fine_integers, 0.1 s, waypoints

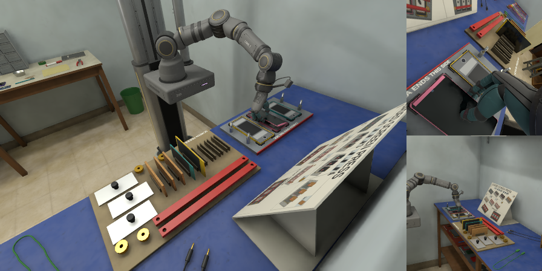R 553 124 817, 9 33 -94, -2 -94 -34, 23, tips 10 9 104, 20 44 106, 5 45 105. Base. Camera 945 -419 1288, -64 41 -64, 60 80 -9
55262,12369,81708,-27955,465,-1246,2321,951,898,10448,1983,4423,10584,534,4536,10464,0,0,0

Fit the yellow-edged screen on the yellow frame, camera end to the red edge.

55227,11991,81687,-27969,340,-1919,2260,974,895,10402,1985,4441,10593,535,4563,10490,3,11,4
